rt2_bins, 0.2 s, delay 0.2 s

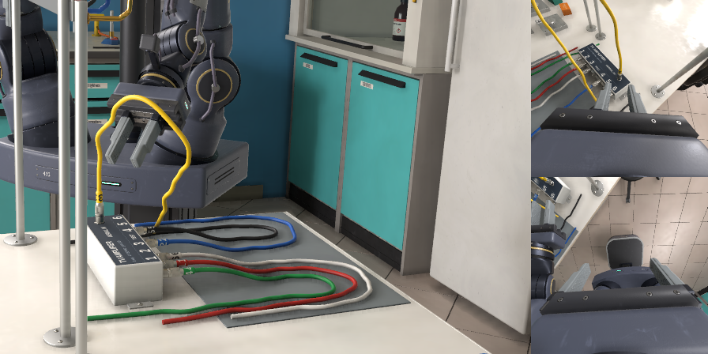R 375 44 300, 0 0 -100, 0 -100 0, 110. L 498 250 133, 78 -2 -62, -3 -100 -1, 30. Camera 1583 791 433, -92 -28 -26, -30 95 5

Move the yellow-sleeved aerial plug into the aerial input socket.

1 128 128 128 128 128 128 0 128 128 128 128 128 128 187
